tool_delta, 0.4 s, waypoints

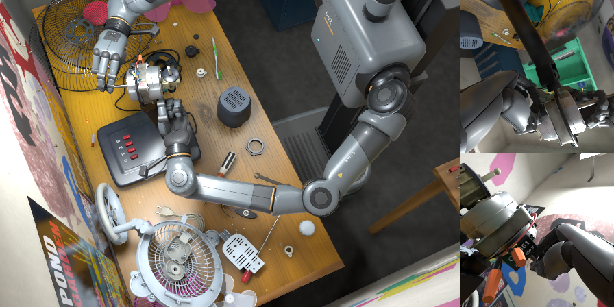R -262 982 574, -21 59 -78, -2 -80 -60, 1, tips 16 37 123, 24 53 124, 6 55 124, -14 42 56. L -138 1011 568, -29 -68 67, -14 -67 -73, 0, tips 17 -41 106, 24 -50 107, 6 -45 64, -14 -43 56. Base. Camera 1384, 3 93 38, 100 -4 0

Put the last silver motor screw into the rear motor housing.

R503503499500501500499t505530485i499488494m500486493r500500500 L498501499500500500501t503492495i499508494m500500500r500500500 B500500500
